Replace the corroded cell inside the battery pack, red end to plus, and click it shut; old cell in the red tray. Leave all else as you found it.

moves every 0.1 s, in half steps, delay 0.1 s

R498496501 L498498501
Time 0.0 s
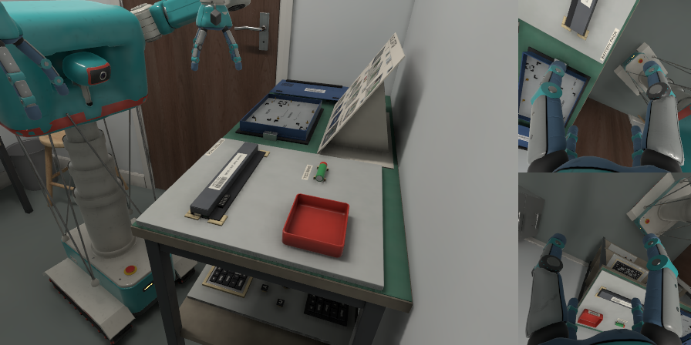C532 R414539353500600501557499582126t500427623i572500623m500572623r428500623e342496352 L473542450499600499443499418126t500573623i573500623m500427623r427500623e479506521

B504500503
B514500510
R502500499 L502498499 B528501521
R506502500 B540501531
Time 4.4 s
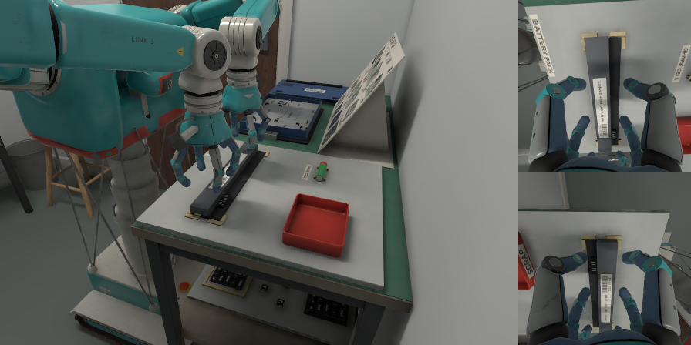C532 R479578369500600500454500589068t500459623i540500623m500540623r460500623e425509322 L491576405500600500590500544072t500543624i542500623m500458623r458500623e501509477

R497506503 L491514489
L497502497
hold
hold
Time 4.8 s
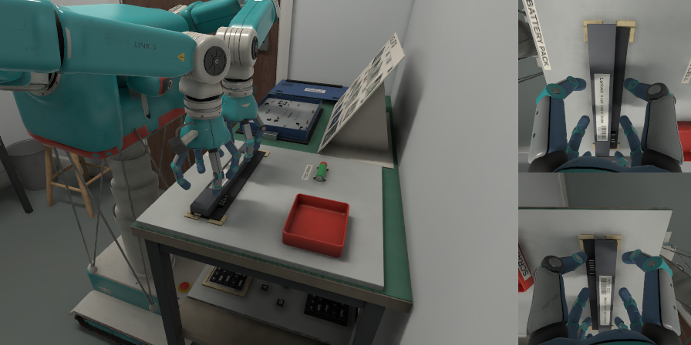C532 R479579369500600500454500589068t500459623i540500623m500541623r459500623e426510322 L490579403500600500589500546072t500543624i542500623m500458623r458500623e500511474

hold
hold
hold
R498494501 L496494502
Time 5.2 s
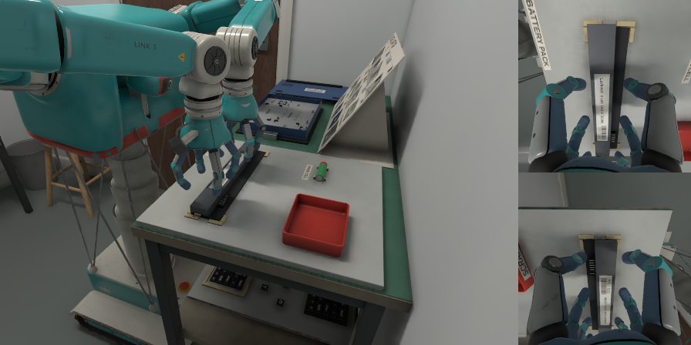C532 R479579369500600500454500589068t500459623i540500623m500541623r459500623e426510322 L490579403500600500589500546072t500543624i542500623m500458623r458500623e500511474

hold
hold
hold
R499510509498500505500 L493510499500502500500
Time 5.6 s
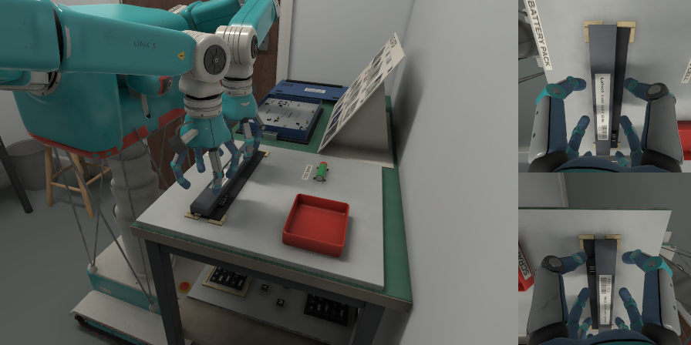C532 R479579369500600500454500589068t500459623i540500623m500541623r459500623e426510322 L490579403500600500589500546072t500543624i542500623m500458623r458500623e500511474

R503520518496500512500e538504519 L488522496
R505524522495502515500 L490526497
R505522517496502512500 L497522499498500501500
R501522513497500508500 L498518501
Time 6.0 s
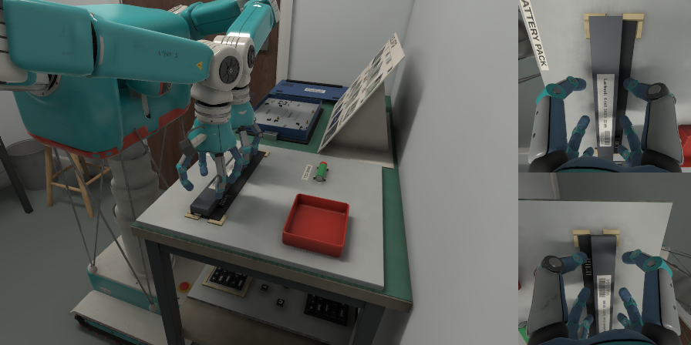C532 R480583373491600497455498589068t500459623i540500623m500541623r459500623e432511325 L488584403500600500589500545072t500543624i542500623m500458623r458500623e499513473

R501520508498500505500 L496514502
R500518504 L496508500
R498518501 Lt500496500i496500500m500504500r504500500
R497516499 L500496500t500488500i488500500m500512500r512500500
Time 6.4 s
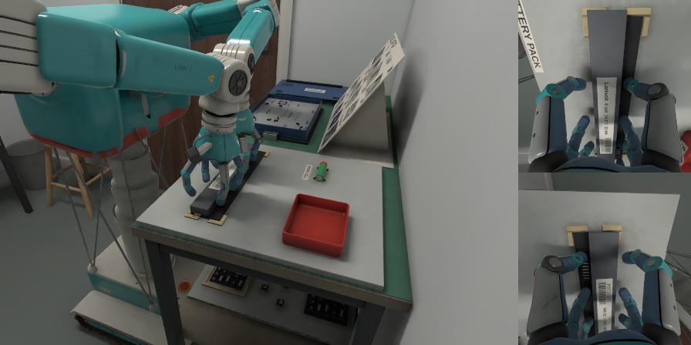C532 R480588374488599496455498589068t500459623i540500623m500541623r459500623e436514327 L488587403500600500589501545072t500543624i542500623m500458623r458500623e500515472

R498512501 Lt500488500i488500500m500512500r512500500
R498512501 Lt500487500i488500500m500512500r512500500
R497516499 Lt500501500i487500500m500513500r498500500
R496520500r497500502 Lt500491497i490500497m500510497r511500497
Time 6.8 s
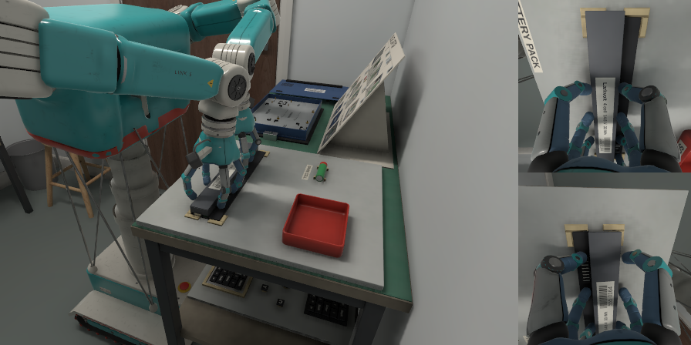C532 R480590374489599496455498589068t500459623i540500623m500541623r461500622e437515327 L488586403500600499589500545052t500534625i532500624m500469624r466500624e500515472

R495524498 Lt500477490i474500487m500526487r531500486
Rr496500503 Lt500465482i462500475m500538475r546500473
R495524498r495500503 Lt500464480i459500472m500541472r547500470
Rr494500504 Lt500465481r545500471
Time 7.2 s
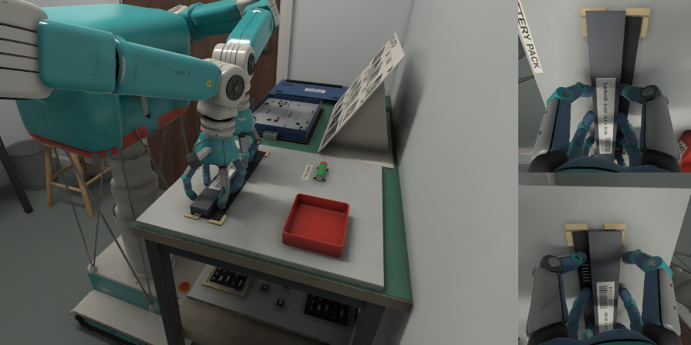C532 R480590374491600496455499589068t500459623i540500623m500541623r462500621e436515327 L488587403500600499589500545047t500532623i529500623m500472623r467500623e500516472

Rt500501501 Lt500466482
Rr493500504 Li459501472r545501472
R495526498r492500504 L497494499
R495528498 L497492499
R495530498r491500504 L497490499
Rt500501501r490500504 L497486499
Rr489500504 L497482499
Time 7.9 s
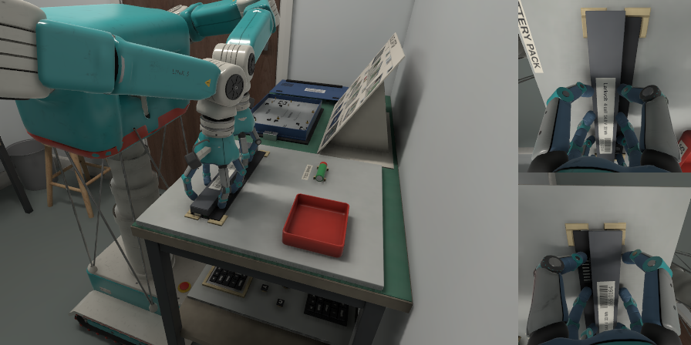C532 R480590375492600496455500589068t500459623i540500623m500541623r463500622e436515327 L488586403500600500589501545047t500532623i529500623m500472623r467500623e500516472

R494532496r488500504 L500486500
Rr487500504 L504490498
Rt500500501 L502490499i459501472m499540472r544501472
Rr486500504 L501490497i459501472m499540472r544501472
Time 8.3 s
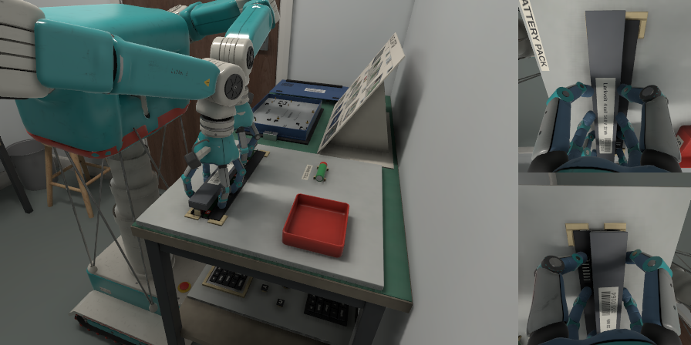C532 R480590375492600496455500589068t500459623i540500623m500541623r463500622e436515327 L487583403500600499589500545047t500532623i529500623m500472623r467500623e500514473

Rr485500504 L503490497i459501472m499540472r544501472
Rr484500504 L504490498i459501472m499540472r544501472
Rr483500503 L504490498i459502472m498540472r544502472
Li459502472m498540472r544502472
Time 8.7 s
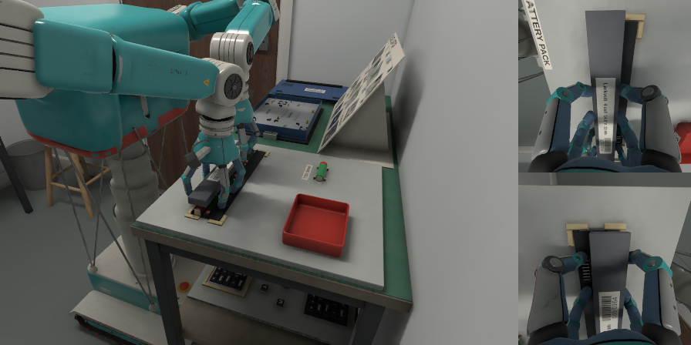C532 R480590375492600496455500589068t500459623i540500623m500541623r463500623e436515327 L487582403500600499589500545047t500532623i529500623m500472623r467500623e500513473

Rr482500503 Li459502472m498540472r544502472
Rr481500503 Li459502472m498540472r544502472
Rr480500503 Li459502472m498540472r544502472
Li459502472m498540472r544502472
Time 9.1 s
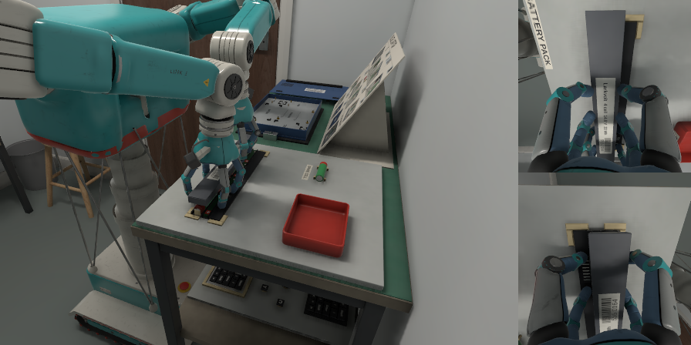C532 R480590375492600496455500589068t500459623i540500623m500541623r463500623e436515327 L488581403500600499589500545047t500532623i529500623m500472623r467500623e500513473

Rr479500502 Li459502472m498540472r544502472
Rr478500502 L503500497i459502472m498540472r544502472
L505502496i459502472m498540472r544502472
Rr477500502 L505502496i459502472m498540472r544502472
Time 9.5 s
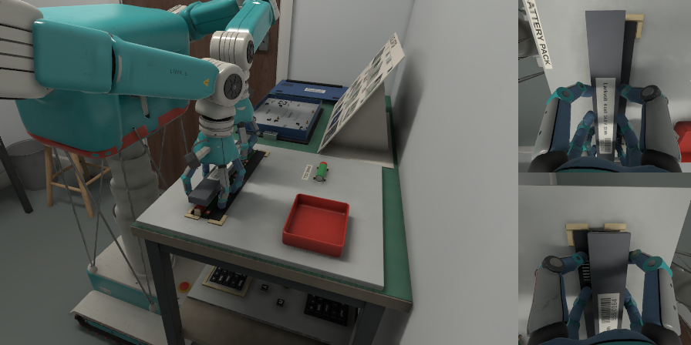C532 R480590374492600496455500589068t500459623i540500623m500541623r462500623e436515327 L488581403500600499589500545047t500532623i529500623m500472623r467500623e500513473

Li459502472m498540472r544502472
Rr476500501 Li459502472m498540472r544502472
Li459502472m498540472r544502472
R497528497r475500501 L504500500i459502472m498540472r544502472
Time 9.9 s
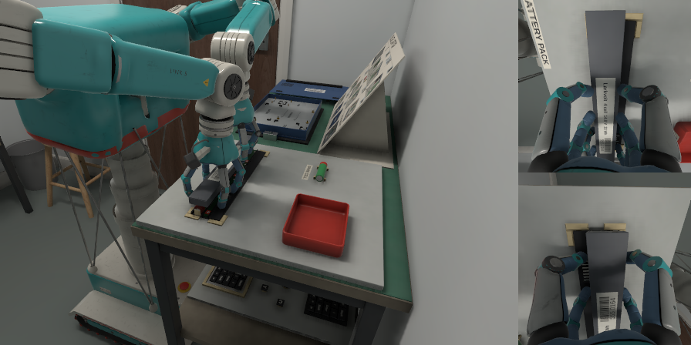C532 R480590374492600496455500589068t500459623i540500623m500541623r462500623e436515327 L488581403500600499589500545047t500532623i529500623m500472623r467500623e499513473

R497514497 L506498510i459502472m498540472r544502472
R497498497r475500501 L510496520i459502472m498540472r544502472
R497482499 L511496526i459503472m498540472r544503472
R498468501500500504500t500500499e500480506 L508496531i459503472m498540472r544503472
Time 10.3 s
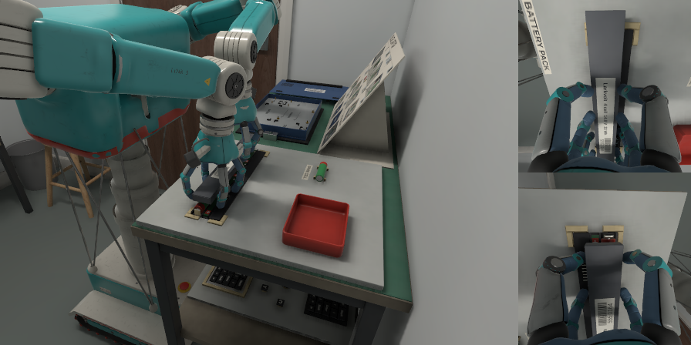C532 R480589374490599497455498589068t500459624i540500623m500541623r448500625e436515327 L489581405500600499589500545047t500532623i529500623m500472623r467500623e501512475

R496460502501500497500r506500500 L507494538i459503472m497540472r544503472
R494464502501500493500r518500499 L508492544i459503472m497540472r544503472
R494470500504500488500r519500499 L509494553i459503472m497540472r544503472
R494472502503500486500 L506494562i459503472m497540472r544503472
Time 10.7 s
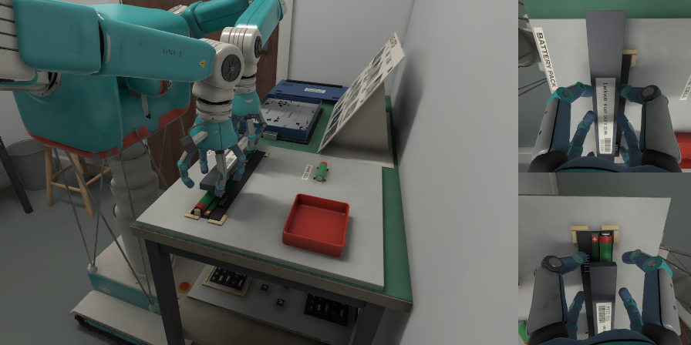C532 R479582374493600498455499589068t500459623i540500623m500541623r451500624e433511326 L491580414500600499589500545047t500532623i529500623m500472623r467500623e505510482

R490474502502500488500 L493490572i459503472m497540472r544503472
R488478503501500493500t500505500i495500500m500495500r504500500 L477488575i459503472m497540472r544503472
Rt500512500i488500500m500488500r511500500 L464488571i460503472m497540472r544503472
R498496501t500512500i488500500m500488500r512500500 L459488564i460503472m497540472r544503472
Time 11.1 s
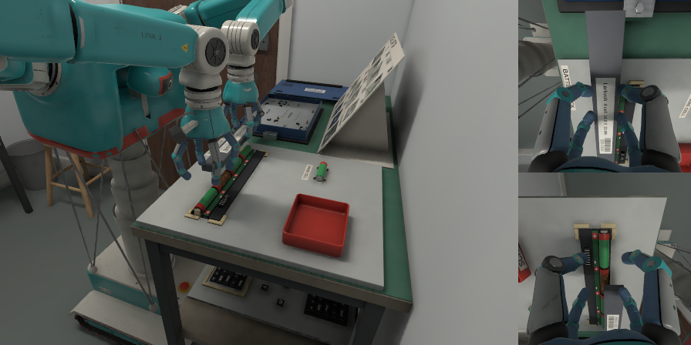C532 R478577375500600499455501589063t500462623i538500623m500538623r460500623e428509324 L489579429500600499589500545047t500532623i529500623m500472623r467500623e509506495

Rt500505500i495500500m500495500r511500500 L462490555i460503472m497540472r544503472
R498498501t500503500i496500500m500496500r505500500 L465492547i460503472m497540472r544503472
Rt500503499i496500499m500496499r503500499 L472492537i460503472m497540472r544503472
Rt500509497i487500496m500487496r510500496 L479494528i460503473m497540473r544503472
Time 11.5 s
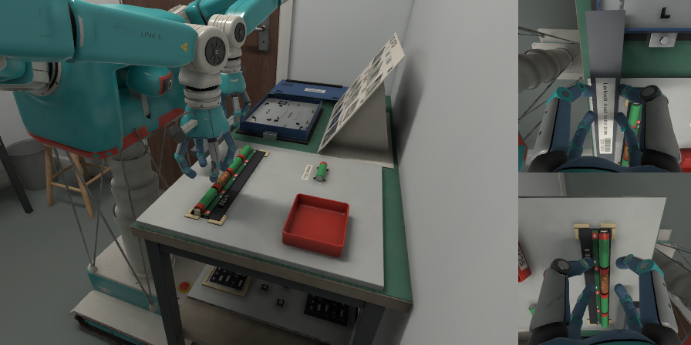C532 R478577375500600499455501589045t500471623i529500623m500529623r471500623e428508324 L481577441500600499589500545047t500532623i529500623m500472623r467500623e510501503

Rt500503499i495500499m500496499r505500499 L489496515i460503473m497540473r544503472
Rt500506498i491500497m500491497r511500497 Li460503473m497540473r544503472
Rt500496502i506500502m500506502r496500502 L498498501501500502500i460503473m497540473r544503472
Rm500506502 Li460503473m497540473r544503472
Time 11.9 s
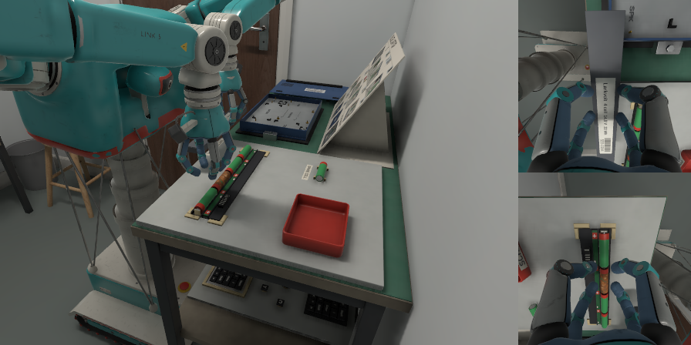C532 R478577375500600499455501589030t500478621i520500621m500521621r479500621e428508324 L479577444500600500589500545047t500532623i529500623m500472623r467500623e510500506

Rt500495502 Li460503473m497540473r544503472
Li460503473m497540473r544503472
Li460503473m497540473r544503472
Li460503473m497539473r544503472
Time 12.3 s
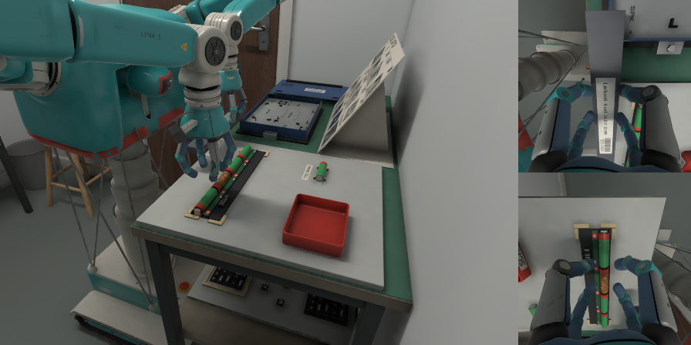C532 R478577375500600499455501589041t500473623i527500623m500527623r473500623e428508324 L479577444499600500589501545047t500532623i529500623m500472623r467500623e510501506

Li460503473m497539473r544503472
Li460503473m497539473r544503472
L496496502i460504473m497539473r544503472
Lt500467483i460504473m497539473r544503472
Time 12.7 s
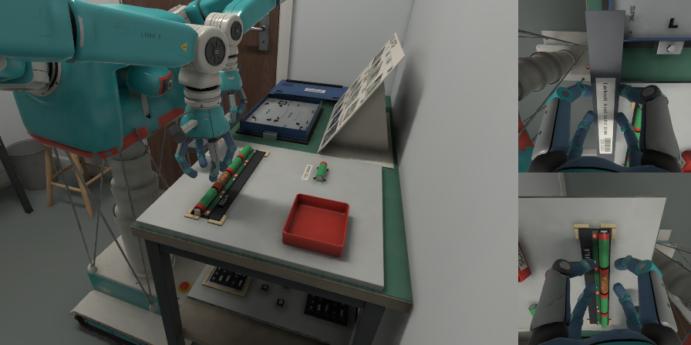C532 R478577375500600499455501589042t500473623i527500623m500527623r473500623e428508324 L479577444499600500589501545047t500532623i529500623m500472623r467500623e510501506

L496496502i460504473m497539473r544504472
Li460504473m497539473r544504472
Li460504473m496539473r544504472
Li460504473m496539473r544504472
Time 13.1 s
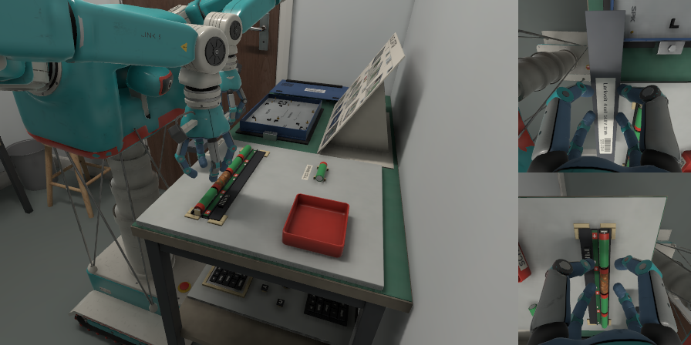C532 R478577375500600499455501589042t500473623i527500623m500527623r473500623e428508324 L479577444499600500589501545047t500532623i529500623m500472623r467500623e510500506

R502498510 Li460504473m496539473r544504472
R510502535 Li460504473m496539473r544504472
R518512553502498499500 Li460504473m496539473r544504472
R519526553 Li460504473m496539473r544504472
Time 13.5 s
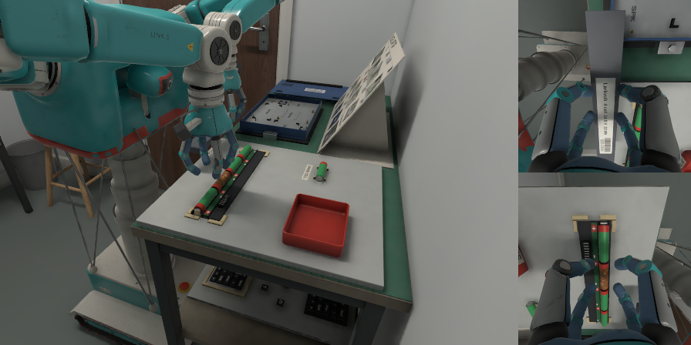C532 R480578379500600499455500589042t500473623i527500623m500527623r473500623e431509326 L479576444499600500589501545047t500532623i529500623m500472623r467500623e510500506

R513532538 Li460504473m496539473r544504472
R505530522e526512515 Li460504473m496539473r544504472
R502524510e510506504 Li460504473m496539473r544504472
Li461504473m496539474r544504472
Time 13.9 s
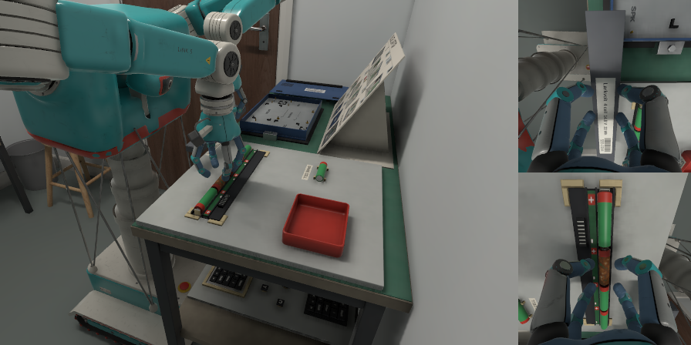C532 R482585386500600500454500589042t500473623i527500623m500527623r473500623e439512330 L479576444499600500589501545047t500532623i529500623m500472623r467500623e510500506

Li461504473m496539474r544504472
Li461504473m496539474r544504472
Li461504474m496539474r544504472
Li461504474m496539474r544504472
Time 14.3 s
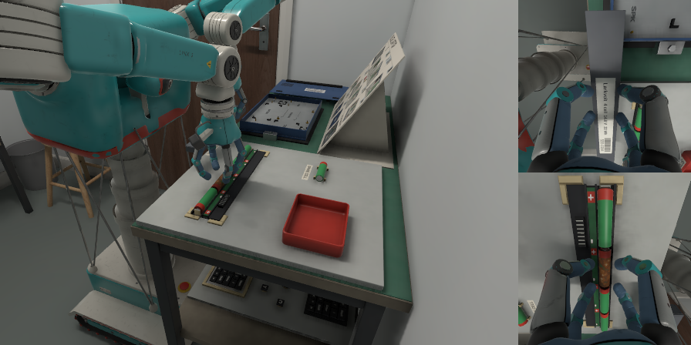C532 R482586387500600500454500589042t500472623i527500623m500527623r473500623e440512331 L479577444499600500589501545047t500532623i529500623m500472623r467500623e510500506

R498498501 Li461504474m496539474r544504472
Li461504474m496539474r544504472
Li461504474m496539474r544504472
R498500501 Li461504474m496539474r544504472
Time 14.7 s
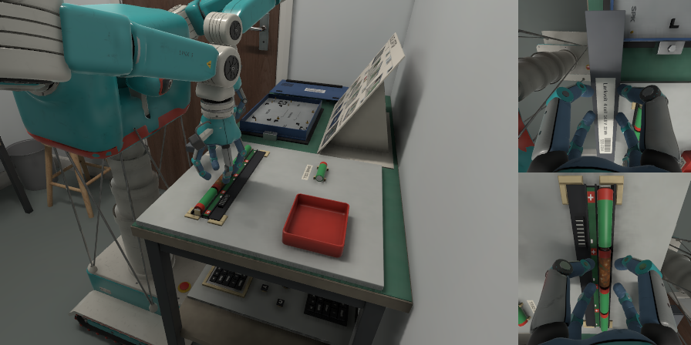C532 R482586387500600500454500589042t500473623i527500623m500527623r473500623e440512331 L479577444499600500589501545047t500532623i529500623m500472623r467500623e510500506

R498504501500502500500 Li461504474m496539474r544504472
R498506501 Li461504474m496539474r544504472
R498508501 Li461505474m496539474r544504472
R498508501 Li461505474m496538474r544504472
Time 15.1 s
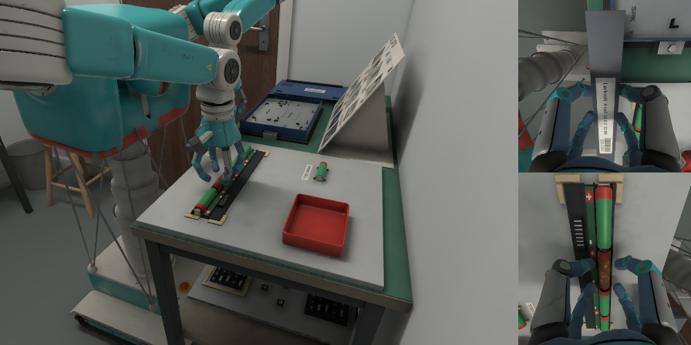C532 R482587387500600500455500589042t500472623i528500623m500527623r473500623e440513331 L479577444499600500589501545047t500532623i529500623m500472623r467500623e510500506

R498506501 Li461505474m496538474r544504472
R498506501 Li461505474m496538474r544505472
R500504500 Li461505474m496538474r544505472
R500502500 Li461505474m495538474r544505472
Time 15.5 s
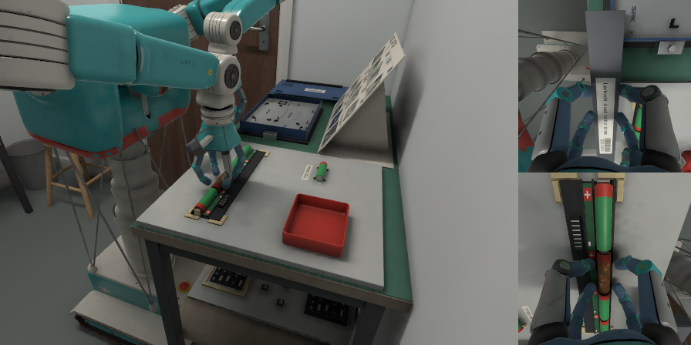C532 R482589387500600500455500589042t500473623i527500623m500527623r473500623e441514331 L479577444499600500589501545047t500532623i529500623m500472623r467500623e510500506

R498502501 Li461505474m495538474r544505472
R498502501 Li461505474m495538474r544505472
R497502499 Li461505474m495538474r544505472
R498496501 Li461505474m495538474r544505472
R498496501 Li461505474m495538474r544505472
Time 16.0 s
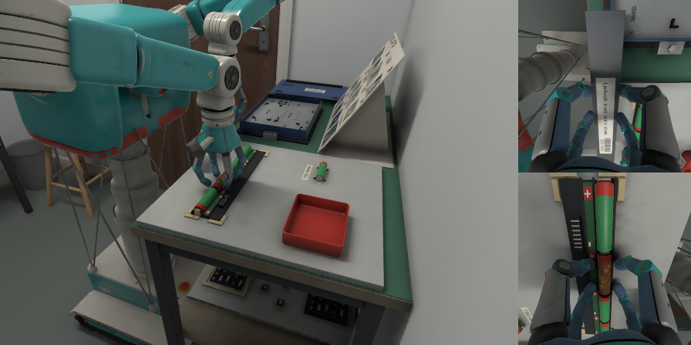C532 R482590387500600500455500589042t500473623i528500623m500527623r473500623e441515331 L479577444499600500589501545047t500532623i529500623m500472623r467500623e510500506

Li461505474m495538474r544505472
Li461505474m495538474r544505472
Li461505474m495538474r544505472
Li461505474m495538474r544505472
Rt500508500i492500500m500492500r508500500 Li461505474m495538474r544505472
R498494501t500512500i489500500m500489500r511500500 Li461505474m495538474r544505472
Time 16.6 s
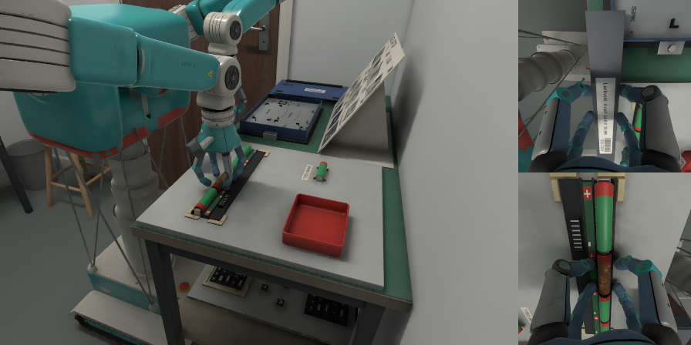C532 R482590387500600500455500589041t500473623i527500623m500527623r473500623e441515331 L479577444499600500589501545047t500532623i529500623m500472623r467500623e510500506

Rt500512500i488500500m500488500r512500500 Li461505474m495538474r544505472
R498494501t500509500i488500500m500489500r511500500 Li462505474m495538474r544505472
Rt500503497i495500497m500495497r505500497 Li462505474m495538474r544505472
Rt500508495i488500493m500489493r511500493 Li462505474m495538474r544505472
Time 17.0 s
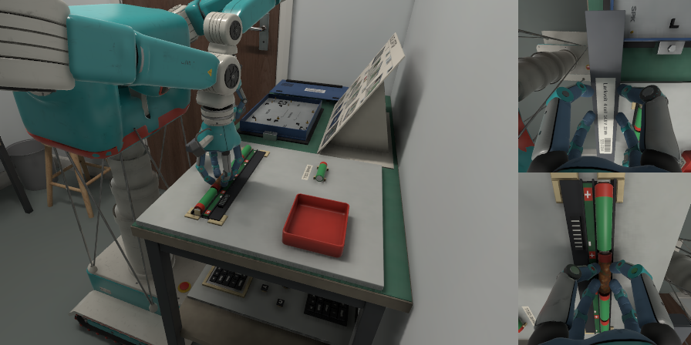C532 R482589387500600500455500589022t500483624i518500625m500518625r483500625e441514331 L479577444499600500589501545047t500532623i529500623m500472623r467500623e510500506

Rt500512492i482500488m500482488r518500488 Li462505474m495538474r544505472
Rt500511494 Li462505475m495538475r544505472
Rm500483490r517500490 Li462505475m495538475r544505472
R500492500 Li462506475m495538475r544505472
R499482498 Li462506475m495538475r544505472
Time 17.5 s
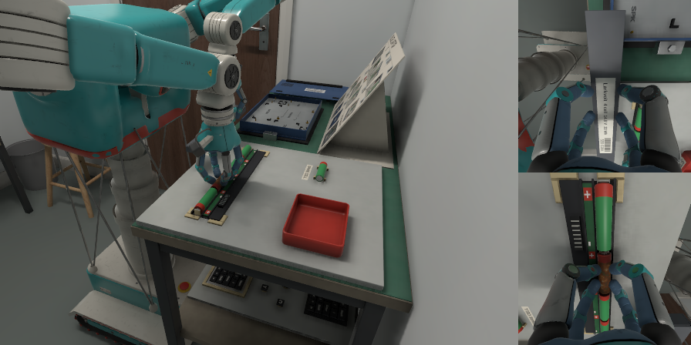C532 R482589387500600500455500589020t500484622i518500623m500518623r483500623e441514331 L479577444499600500589501545047t500532623i529500623m500472623r467500623e510500506

R501474497 Li462506475m495538475r544505472
R503472497 Li462506475m495538475r544505472
R510470492 Li462506475m495537475r544505472
R520464485 Li462506475m495537475r544505472
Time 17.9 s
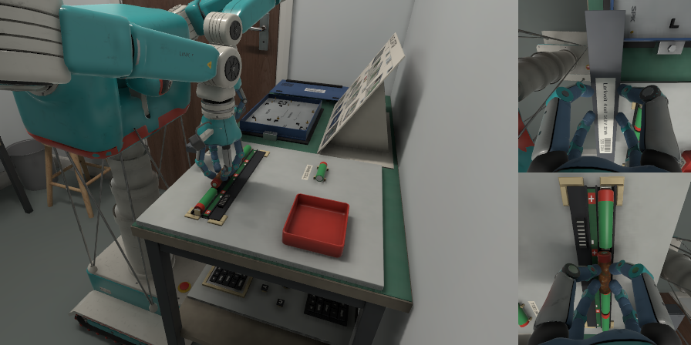C532 R483585386500600500455500589021t500484622i518500623m500518623r482500623e440512330 L479577444499600500589501545047t500532623i529500623m500472623r467500623e510500506

R532464474 Li462506475m494537475r544506472
R547468461 Li462506475m494537475r544506472
R562478451 Li462506475m494537475r544506472
R574488444e518506512 Li462506475m494537475r544506472
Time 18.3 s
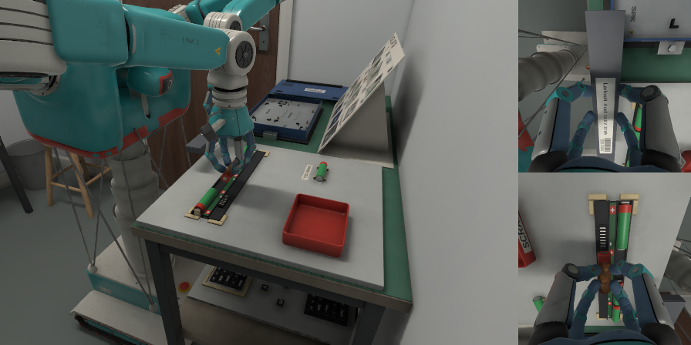C532 R490578380500600500455500589021t500484622i518500623m500518623r482500623e439511330 L479577444499600500589501545047t500532623i529500623m500472623r467500623e510500506

R579496439 Li462506475m494537475r544506472
R578498438500500500500 Li462506475m494537475r544506472
R576500438 Li462506475m494537475r544506472
R577500440 Li462506475m494537475r544506472
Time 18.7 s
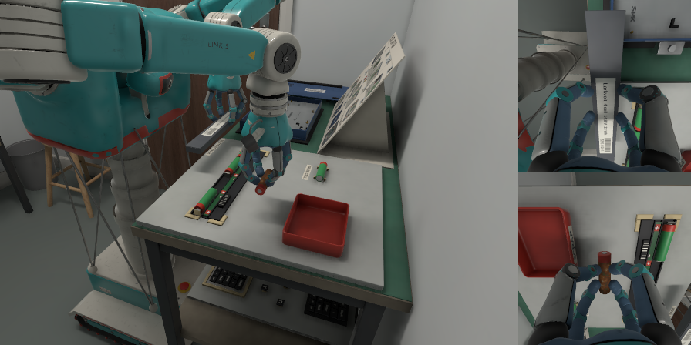C532 R507577367500600500455500589021t500484622i518500623m500518623r482500623e444514333 L479577444499600500589501545047t500532623i529500623m500472623r467500623e510500506

R570502445 Li462506475m494537475r544506472
R559508454500502500500 Li462506475m494537475r544506472
R546512464e532520535 Li462506475m494537475r544506472
R532514474e525514529 Li462506475m494537475r544506472
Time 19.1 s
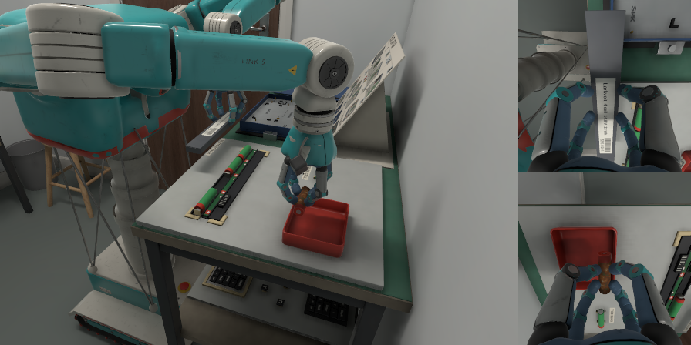C532 R523579356499600501455499589020t500484622i518500623m500518622r482500623e452520341 L479577444499600500589501545047t500532623i529500623m500472623r467500623e510500506

R519510483 Li462506475m494537475r544506472
Li462506475m494537475r544506472
Li462506475m494537475r544506472
Lt499467484i463506476m494537476r544506472
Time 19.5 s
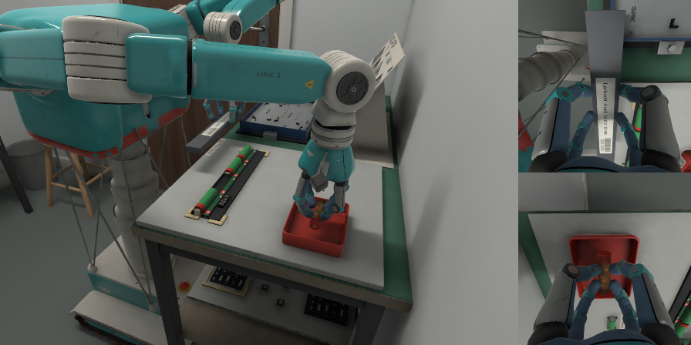C532 R528582352500600500456499590020t500484622i518500623m500518622r482500623e456522345 L479577444499600500589501545047t500532623i529500623m500472623r467500623e510500506

Lt499467484i463507476m494537476r544506472
R500496500 Lt499467484i463507476m494537476r544506472
Lt499467484i463507476m494537476r544506472
R498496501 Lt499467484i463507476m494537476r544506472
Lt499467484i463507476m494537476r544506472
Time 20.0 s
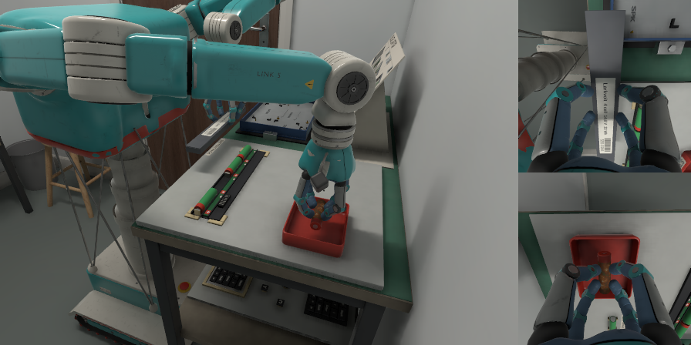C532 R528582352500600500456500590020t500484622i518500623m500518622r482500623e456522345 L479577444499600500589501545047t500532623i529500623m500472623r467500623e510500506

R498502501 Lt499467484i463507476m494537476r544506472
R500510500500498500500 Lt499467484i463507476m494537476r544506472
R501516497 Lt499467484i463507476m494537476r544506472
R501516497 Lt499467484i463507476m494537476r544506472
R500514500 Lt499467484i463507476m494537476r544506472
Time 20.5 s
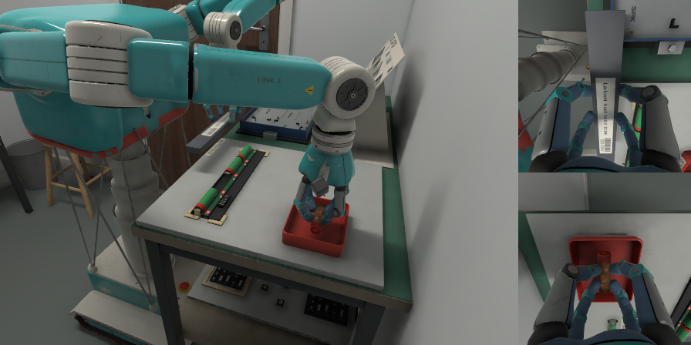C532 R528584351500600500455500589020t500484622i518500623m500518622r482500623e456523345 L479577444499600500589501545047t500532623i529500623m500472623r467500623e510500506

R498510501 Lt499467484i463507476m493536476r544506472
R498508501 Lt499467484i463507476m493536476r544507472
R498508501 Lt499467484i463507476m493536476r544507472
R501506502t500509495i485500492m500485492r515500492 Lt499467484i463507476m493536476r544507472
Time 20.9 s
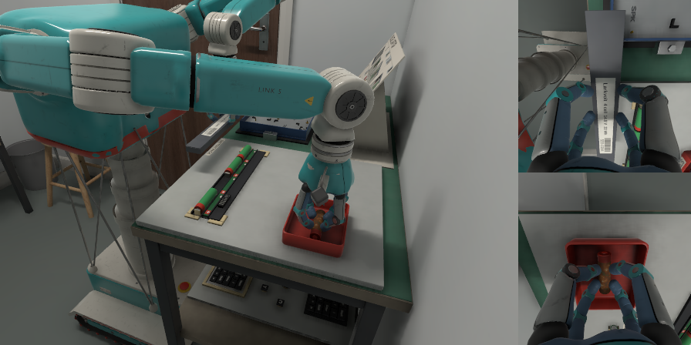C532 R528587351500600500455500589020t500484622i518500623m500518622r482500623e456525345 L479577444499600500589501545047t500532623i529500623m500472623r467500623e510500506

R501502502t500501498i495500496m500494496r506500496 Lt499467484i463507476m493536476r544507472
R498498501t500492501i506500500m500505500r494500500 Lt499467484i463507476m493536476r544507472
Rt500489502i510500501m500509501r490500501 Lt499467484i463507476m493536476r544507472
Rt500489501i511500501m500510501r489500501 Lt499467484i463507476m493536476r544507472
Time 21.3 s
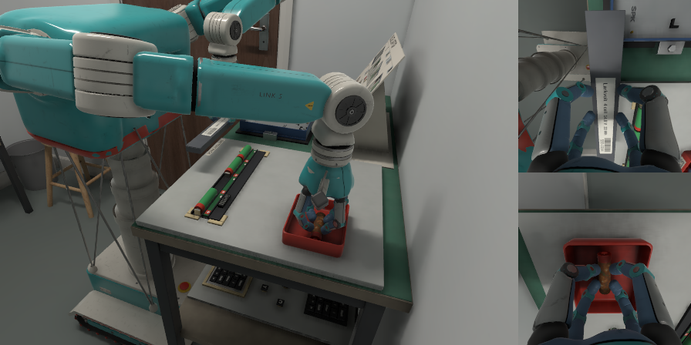C532 R529589351500600500455500589023t500482622i518500622m500519622r482500622e457526345 L479577444499600500589501545047t500532623i529500623m500472623r467500623e510500506

Rt500495501i506500501m500506501r494500501 Lt499467484i463507476m493536476r544507472
Lt499467484i463507476m493536476r544507472
Lt499467484i463507476m493536476r544507472
Lt499467484i463507477m493536477r544507472
Lt499467484i463507477m493536477r544507472
Lt499467484i463508477m493536477r544507472
Lt499467484i463508477m493536477r544507472
Lt499467484i463508477m493536477r544507472
R498488501 Lt499467484i463508477m493536477r544507472
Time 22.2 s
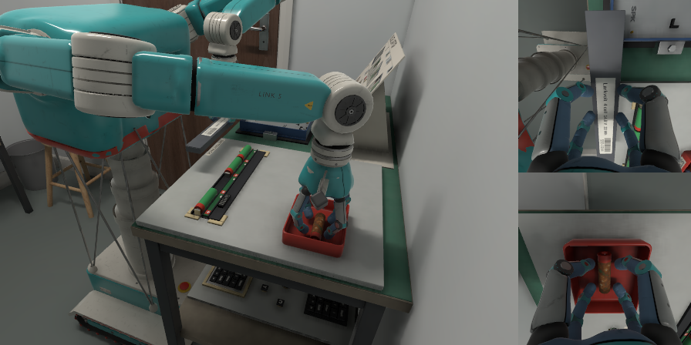C532 R529589351500600500455500589041t500473624i528500623m500527623r472500623e457526345 L479577444499600500589501545047t500532623i529500623m500472623r467500623e510500506

R498472501 Lt499467484i464508477m493536477r544507472
R500458506 Lt499467484i464508477m493536477r544507472
R502454514 Lt499467484i464508477m493536477r544507472
R505460533 Lt499468484i464508477m493536477r544507472
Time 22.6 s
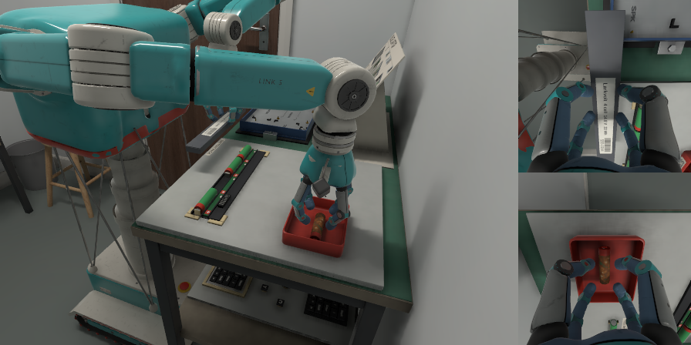C532 R529583352500600500455500589041t500473624i528500623m500527623r473500623e457524345 L479577444499600500589501545047t500532623i529500623m500472623r467500623e510500506

R509474553499500498500 Lt499468484i464508477m493536477r544507472
R513488573e516488528 Lt499468484i464508477m493536477r544507472
R516496586499500498500e523490540 Lt499468484i464508477m493536477r544507472
R517498595499500498500 Lt499468484i464508477m493536477r544507472
